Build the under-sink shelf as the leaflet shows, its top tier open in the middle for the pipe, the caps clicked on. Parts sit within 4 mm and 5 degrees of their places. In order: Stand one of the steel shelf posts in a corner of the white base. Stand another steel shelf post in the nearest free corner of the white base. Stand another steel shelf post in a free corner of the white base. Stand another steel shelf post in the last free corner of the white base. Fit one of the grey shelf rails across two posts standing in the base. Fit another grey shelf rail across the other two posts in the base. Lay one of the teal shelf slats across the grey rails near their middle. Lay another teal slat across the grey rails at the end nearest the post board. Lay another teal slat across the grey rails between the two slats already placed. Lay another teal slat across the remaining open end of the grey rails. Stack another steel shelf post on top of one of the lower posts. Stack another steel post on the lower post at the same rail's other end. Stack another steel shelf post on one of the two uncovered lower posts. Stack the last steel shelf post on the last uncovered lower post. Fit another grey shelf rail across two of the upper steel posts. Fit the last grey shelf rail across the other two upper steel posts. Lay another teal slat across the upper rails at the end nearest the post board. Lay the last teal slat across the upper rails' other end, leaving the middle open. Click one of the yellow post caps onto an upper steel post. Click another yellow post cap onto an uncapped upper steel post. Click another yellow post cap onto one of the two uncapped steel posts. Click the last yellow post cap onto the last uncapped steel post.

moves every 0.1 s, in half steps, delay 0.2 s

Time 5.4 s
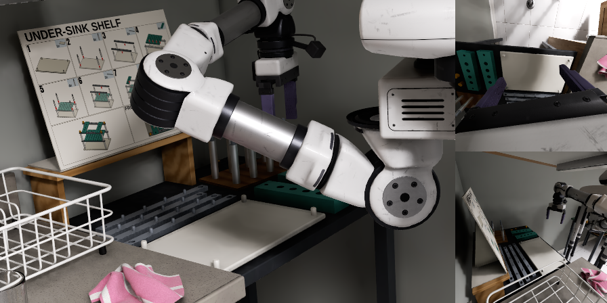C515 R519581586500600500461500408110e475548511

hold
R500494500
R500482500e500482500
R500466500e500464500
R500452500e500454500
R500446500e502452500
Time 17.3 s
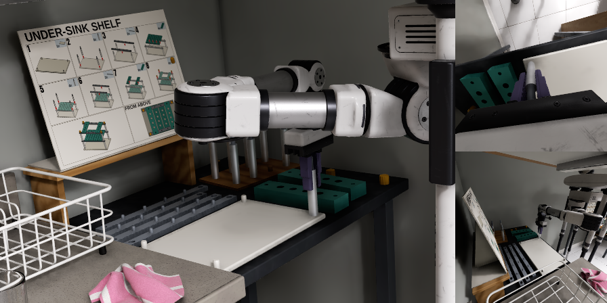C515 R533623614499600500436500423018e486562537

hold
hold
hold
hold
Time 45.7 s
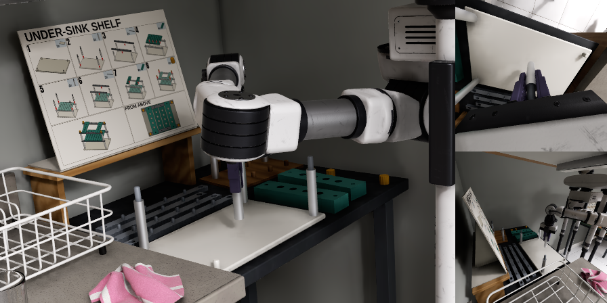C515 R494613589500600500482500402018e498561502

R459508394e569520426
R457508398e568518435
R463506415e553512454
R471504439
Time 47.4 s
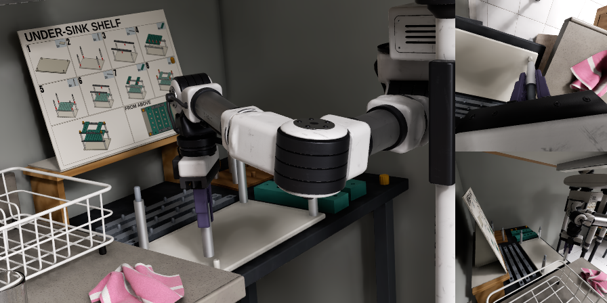C515 R481616555500600500482500402018e522568475

R510506499
R506508499
R504510500
R502510500
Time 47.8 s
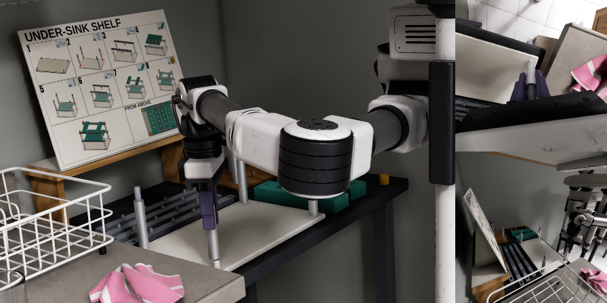C515 R483617554500600499482499402018e523568474

R500510500
R500512500
R500512500
R500512500
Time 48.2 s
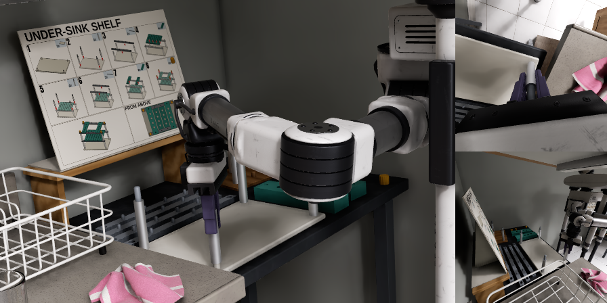C515 R483620554500600499482499402018e523569474

R500510500
R500508500
hold
hold
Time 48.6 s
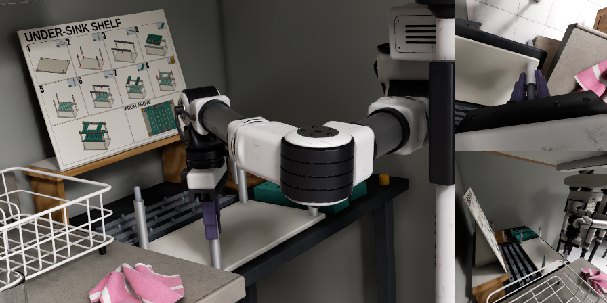C515 R483622554500600499482499402018e524570474

R500502500500500500540
R500502500500500500540
R500502500500500500540
R500502500500500500540
R500500500500500500540
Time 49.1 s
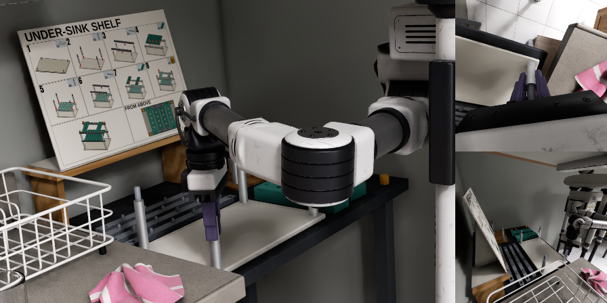C515 R483622554500600499482499402023e524571474

R500498500500500500534
hold
R500500500
hold
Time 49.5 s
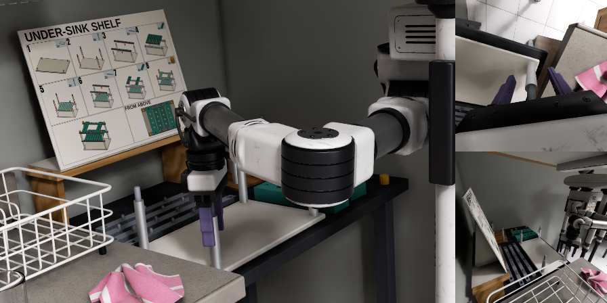C515 R483623554500600499482499402073e524571474

hold
R500492500
R500468500
R498440500
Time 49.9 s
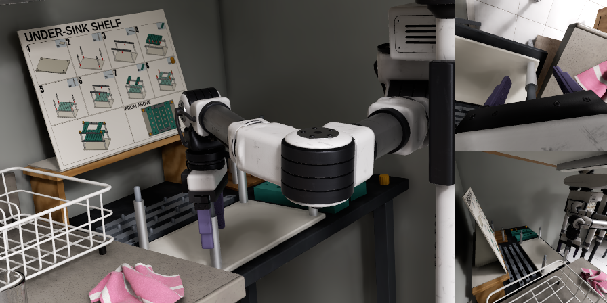C515 R483622554500600499482499402086e524571474

R498414498
R497410506e497428510
R486432536500506500500e473424533
R475464567500514500500e445450554
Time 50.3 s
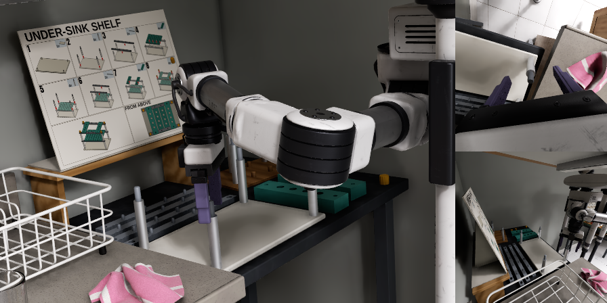C515 R483608554499600499482499402086e523565474

R467502590500518500500
R464528598500520500500
R464540600500520500500
R464542600500518500500
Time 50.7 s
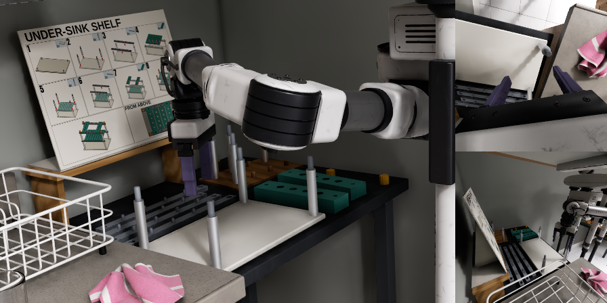C515 R478603569500600499472499404086e514554484

R464542600502518502500
R464542598502520502500
R462542599500520500500
R462542600500520500500
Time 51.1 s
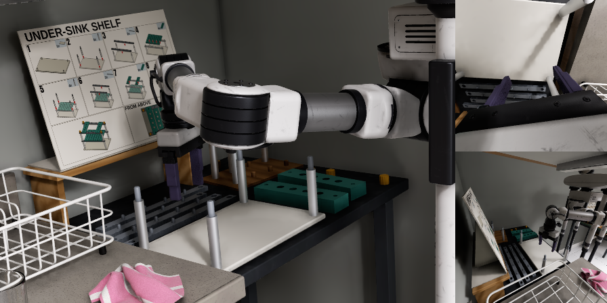C515 R470612591500600499459499409086e498557502

R464544600502520502500
R464542598502520502500
R462542599500520502500
R464540594500518502500
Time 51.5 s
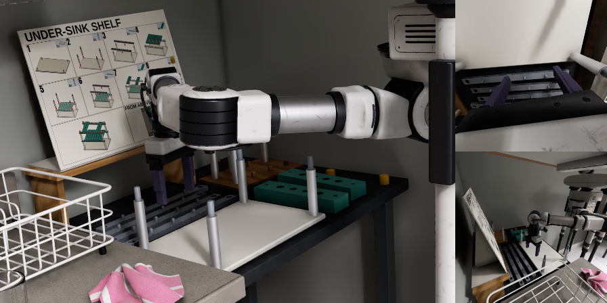C515 R462620612500600500446500416086e489562523

R470534578502514500500
R478524555502510500500
R489514527500506502500
R497506508
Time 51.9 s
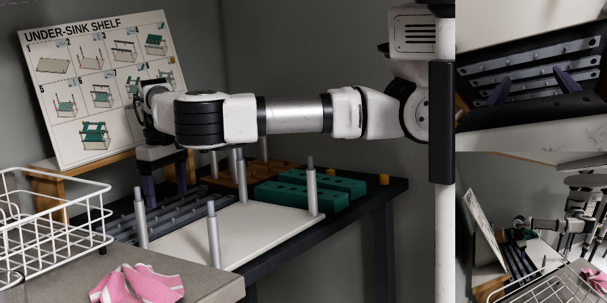C515 R456628630500600500436500423086e485567543

hold
hold
hold
R498520500502500500500
R498538500
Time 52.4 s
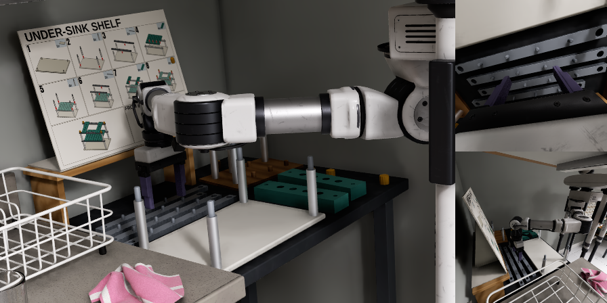C515 R455629632499600500435499424086e485568547

R500540500
R500528500
R500514500
R500506500
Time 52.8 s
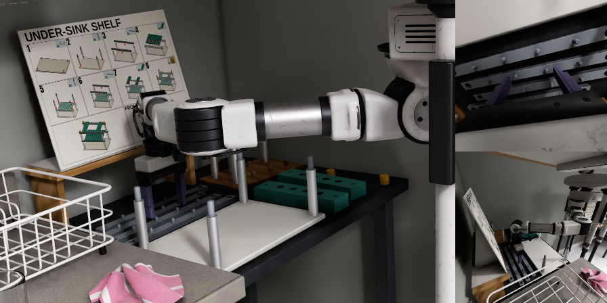C515 R454635632500600501435500424086e485571547

hold
hold
R500498500500500500460
R500498500500500500460
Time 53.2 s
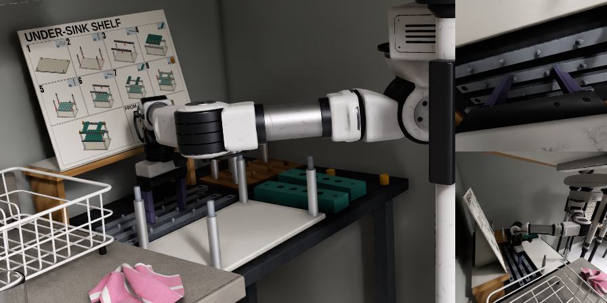C515 R454637632500600501435500424086e485572547

R500500500500500500460
hold
hold
R500500500500500500460
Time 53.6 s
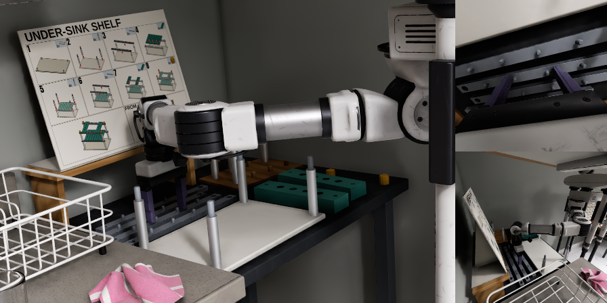C515 R454637632499600501435500424079e485572547

R500498500500500500490
R500486500500500500490
R500468500500500500490
R500436500
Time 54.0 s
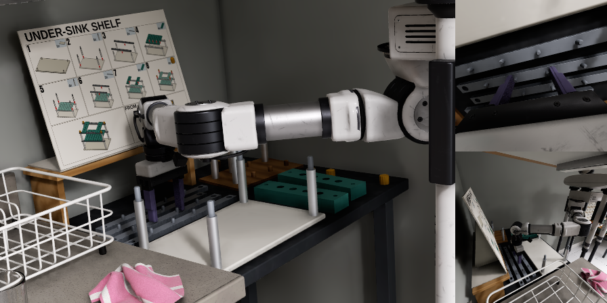C515 R454636632500600500435500424072e485572547

R500408500
R500392498
R505390493
R520396480
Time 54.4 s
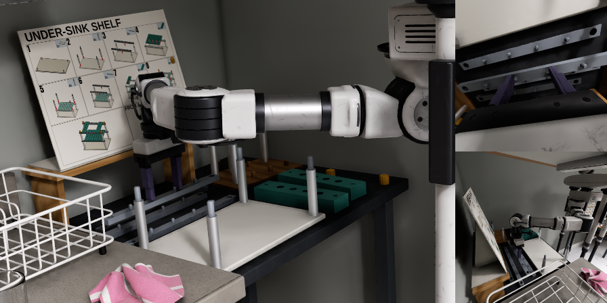C515 R455621632499600501435500424072e485565546

R537406466
R557428448
R572450436
R581474427
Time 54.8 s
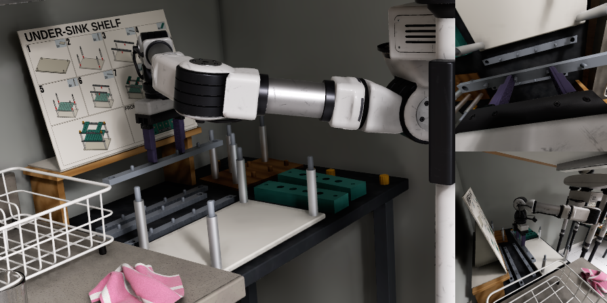C515 R460600627499600501435500424072e486554542

R585490425
R586500423
R584500423
R587500425
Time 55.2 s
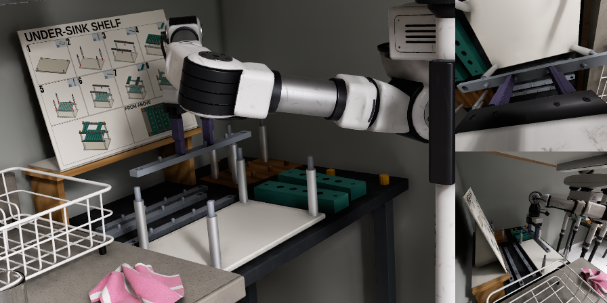C515 R478595612499600501435500424072e490550525

R587500425
R587504425
R583506427
R566514441
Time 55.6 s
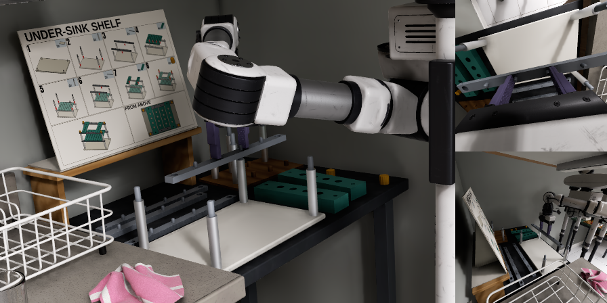C515 R496595596499600500435499424072e497550508

R544522461500498498500
R524518479
R509508491500500498500
hold
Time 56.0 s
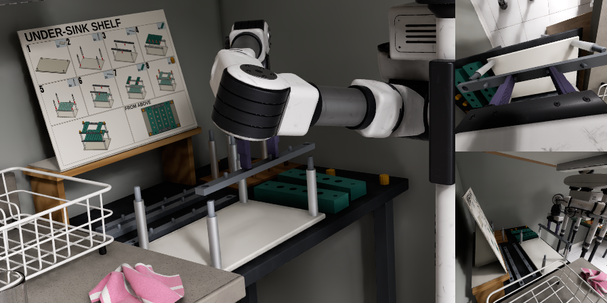C515 R508599585499600500435500424072e504552495

hold
R500500500
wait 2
R500502500
R502508502
R502510502500498502500
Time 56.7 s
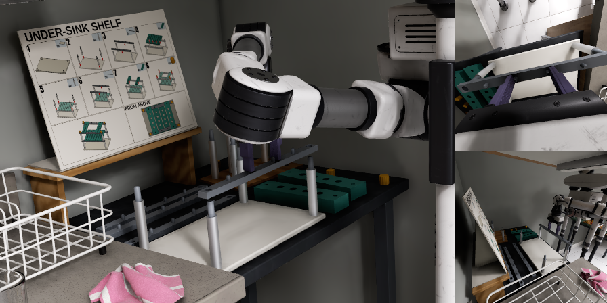C515 R508599584500600500435500424072e505553494

R502510500
R502510500
R500512500
R500512500
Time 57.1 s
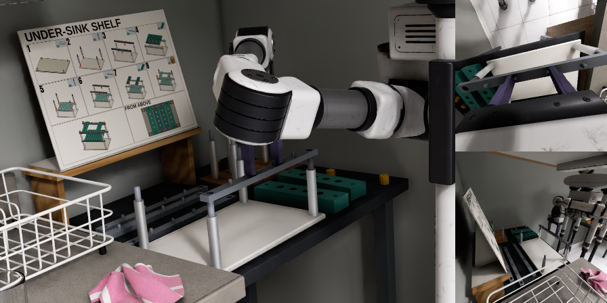C515 R509602584499600500436499423072e505554494

R500512500
R500510500
R500510500
R500510500
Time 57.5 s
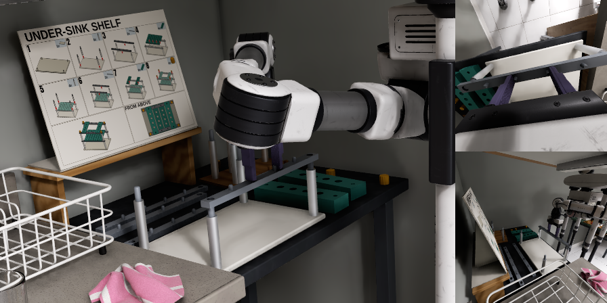C515 R509604584499600500436500423072e504555494

R500512500
R500512500
R500510500
R500510500
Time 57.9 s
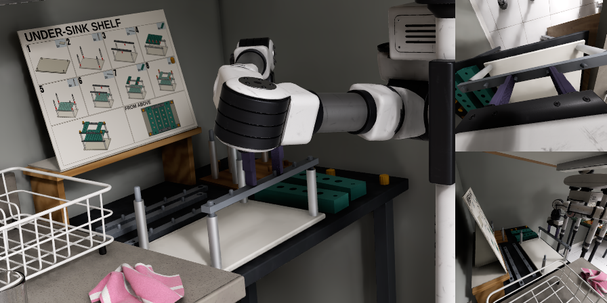C515 R509607584499600500436500423072e504556494

R500510500
hold
hold
hold
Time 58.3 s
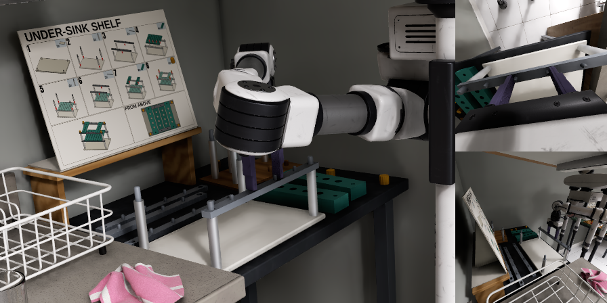C515 R509609584499600500436500423072e504557494

hold
R500502500500500500513
hold
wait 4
R500496500
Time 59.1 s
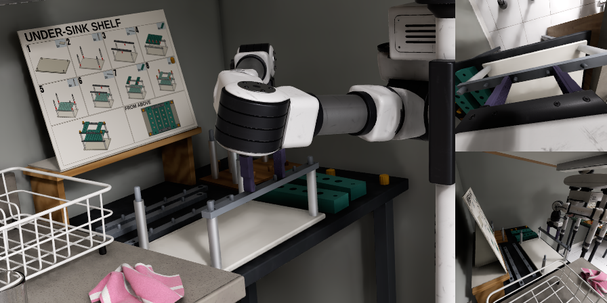C515 R509609584499600500436500423085e504558494

R500486500
R494476505
R474470523
R454478543
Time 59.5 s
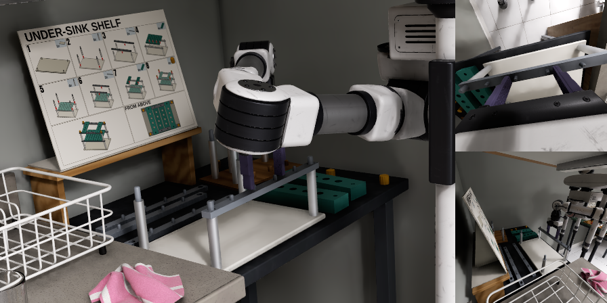C515 R509607584499600500436500423085e504557494

R442506558
R434532565
R432544565
R432546563
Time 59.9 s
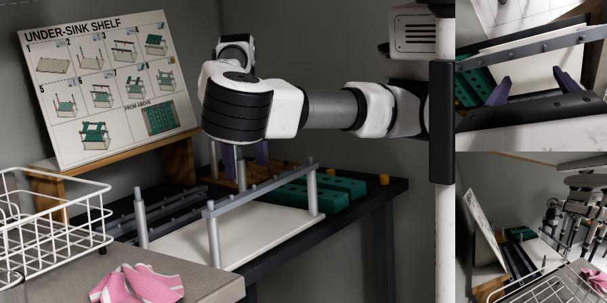C515 R499605594499600500436500423085e499555502

R434546565
R434548565
R432548565
R432546565
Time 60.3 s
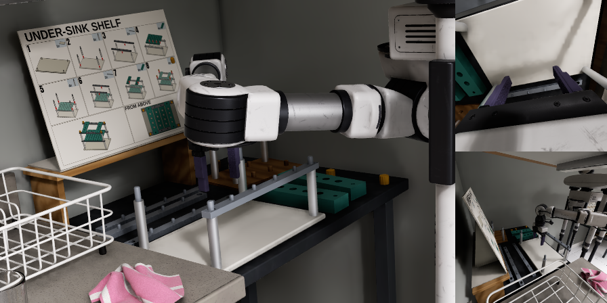C515 R485615608500600500436500423085e492559515

R434546565500500500500
R438544559
R449536548
R463526534
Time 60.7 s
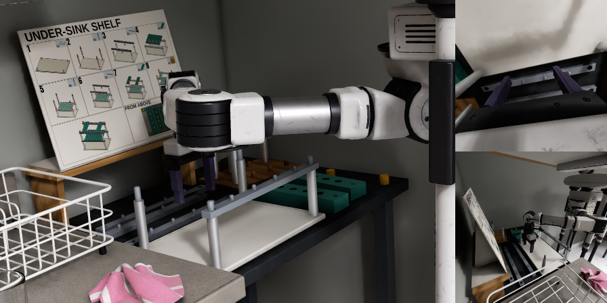C515 R471624621500600500436500423085e487565530

R482514518
R495504507
hold
hold
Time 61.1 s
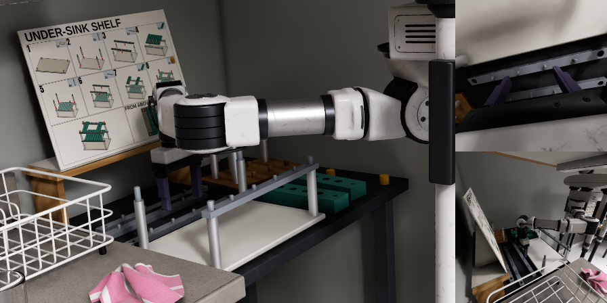C515 R464629627500600500436500423085e485568539

hold
R500520500
R500540500500498502500
R500542500
R500530500
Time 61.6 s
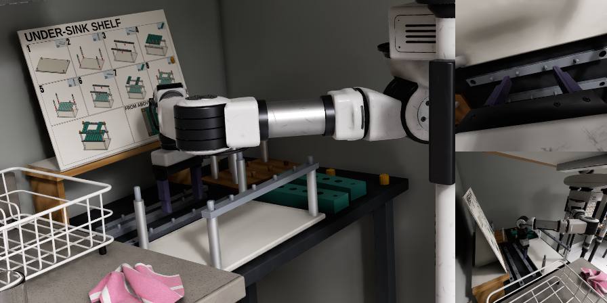C515 R464631627500600500436500423085e485568539

R500514500
R500504500
R500500500
hold
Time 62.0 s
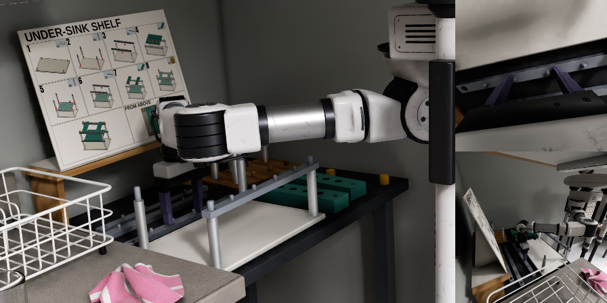C515 R464637627499600500437499423085e485571539

R500500500500500500460
R500500500500500500460
R500500500500500500460
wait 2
R500500500500500500460
R500498500500500500490
R500486500500500500490
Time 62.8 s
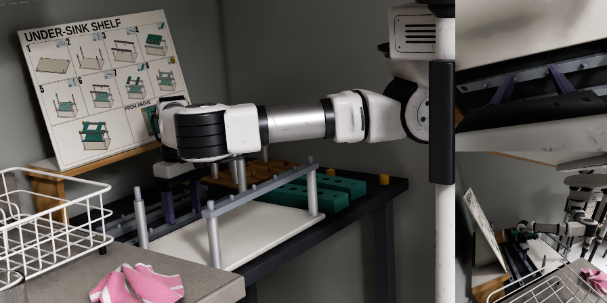C515 R464637627499600500437500423073e485571539

R500470500500500500490
R498442500
R498418500
R500404498
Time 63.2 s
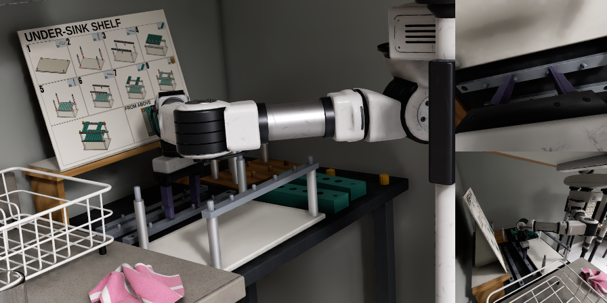C515 R464633627499600500437500423072e485570539

R500402498
R501402494
R509406487
R523424467
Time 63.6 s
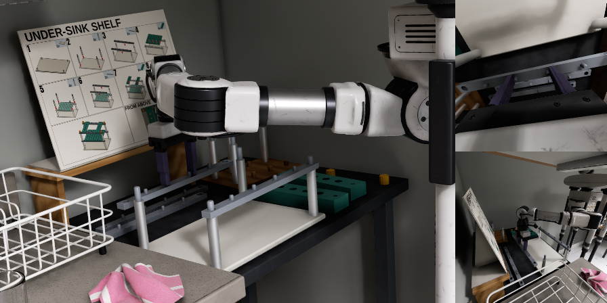C515 R464612627499600501437500423072e486560539

R533448452
R533476450
R528498459500502498500
R517506474
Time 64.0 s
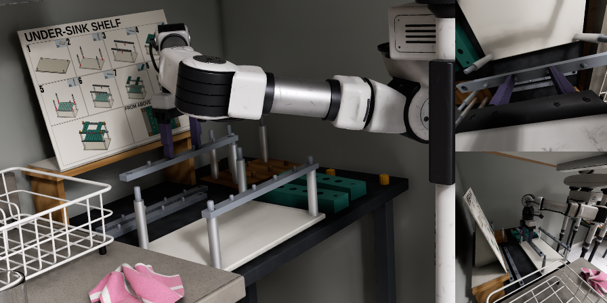C515 R469598620498600501437500423072e488552533

R507504489
hold
R500500500
hold
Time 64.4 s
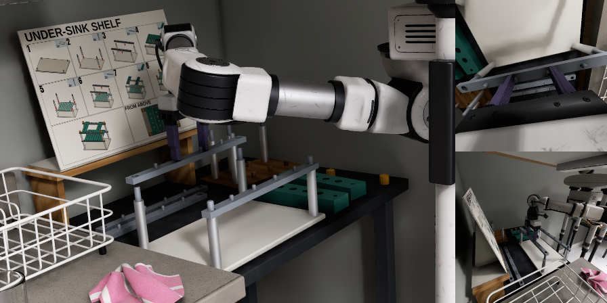C515 R473599615499600501436500423072e489552526

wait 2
R502502500
R502506498500500502500
R502510498
R500512500
R500512500
R500512500
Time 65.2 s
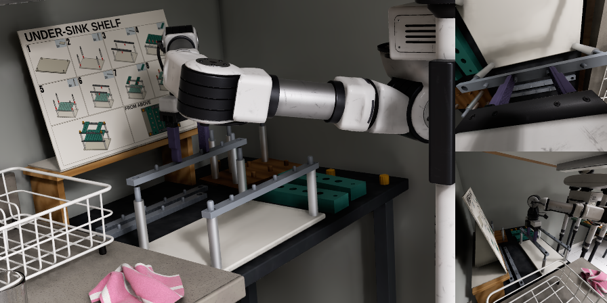C515 R473600615498600501436499423072e489552526

R500512500
R500510500
R500510500
R500510500
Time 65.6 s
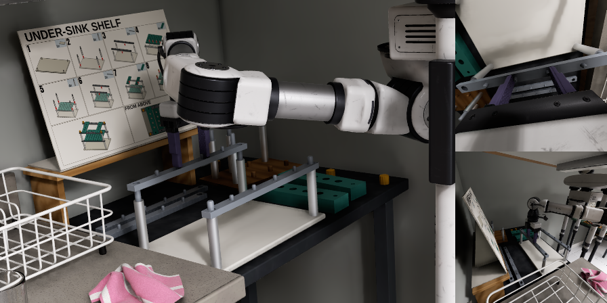C515 R473603615499600501436499423072e489554526

R500512500
R500512500
R500512500
R500510500
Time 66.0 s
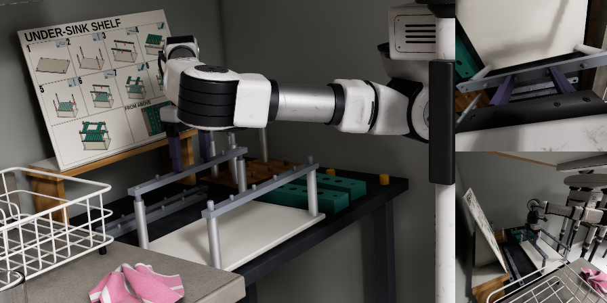C515 R473605615498600501436499423072e489555526

R500510500
R500510500
hold
hold
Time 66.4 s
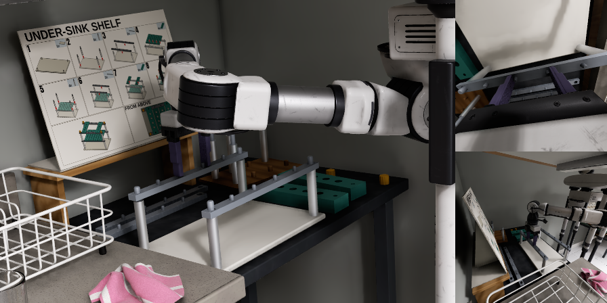C515 R473608615498600500436499423072e489556525

R500500500500500500511
hold
hold
hold
hold
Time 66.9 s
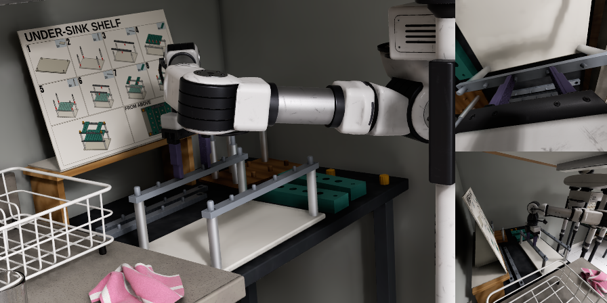C515 R473608615499600501436500423076e489557525

R500492500
R502478502
R517466512
R539460528500502500500
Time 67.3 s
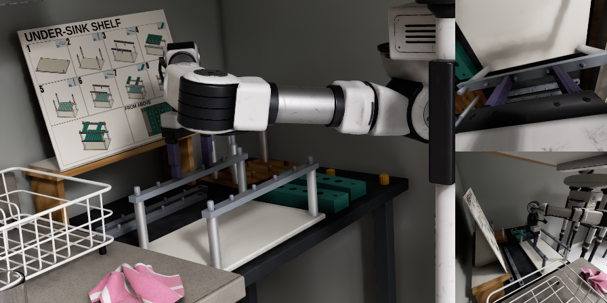C515 R473607615499600501436499423083e489556525

R561478544
R578504554500504500500
R585522559
R583528560500504498500
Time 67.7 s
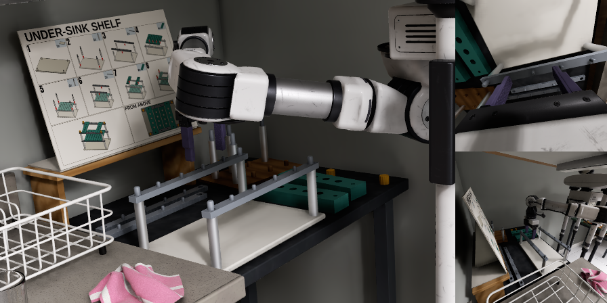C515 R482602622498600501435499424083e488552530

R582530558
R582530558500504500500
R582528558
R585528559500504498500
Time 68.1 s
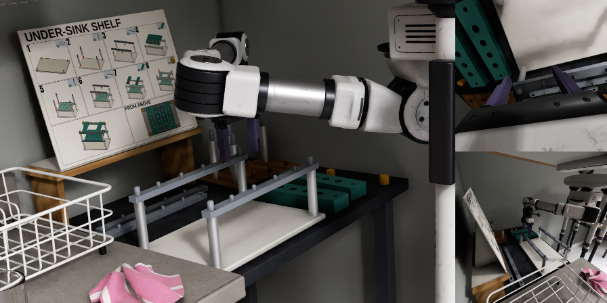C515 R500608634499600500433499426083e487553543

R582530558
R582530558500502500500
R582530558502504500500
R583528560
